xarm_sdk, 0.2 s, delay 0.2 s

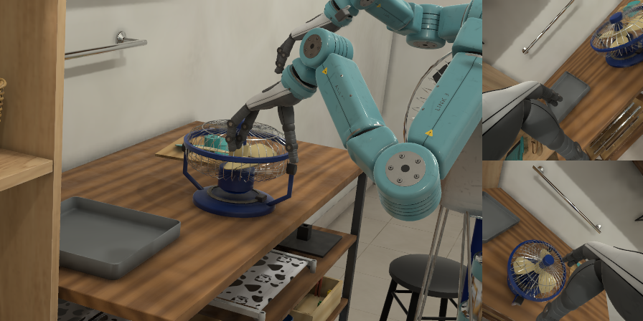R 512 -61 341, 0 0 -100, 100 0 0, 96, tips 15 -12 123, 21 106 124, 4 106 125. L 401 309 259, 0 0 -100, -100 0 0, 96, tips 15 12 123, 21 -106 124, 4 -106 125. Base. Camera -226 1553 642, 46 -84 -28, -86 -50 9
right.set_servo_cartesian([511.7, -60.7, 341.3, -179.8, 0.1, 90.0])
right.set_gripper_position(850)
right.move_thumb(15.0, -12.0, 123.1)
right.move_index(21.2, 105.6, 124.3)
right.move_middle(4.0, 106.3, 125.3)
left.set_servo_cartesian([401.3, 309.4, 259.1, 179.8, -0.2, -90.0])
left.set_gripper_position(850)
left.move_thumb(15.1, 12.0, 123.1)
left.move_index(21.2, -105.6, 124.2)
left.move_middle(4.1, -106.2, 125.3)
base.move(0.0, 0.0, 0.0)

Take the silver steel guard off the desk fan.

right.set_servo_cartesian([509.5, -62.4, 342.3, -180.0, 0.0, 90.0])
left.set_servo_cartesian([399.2, 307.9, 260.5, 180.0, 0.0, -90.0])
base.move(20.8, -6.3, 1.5)
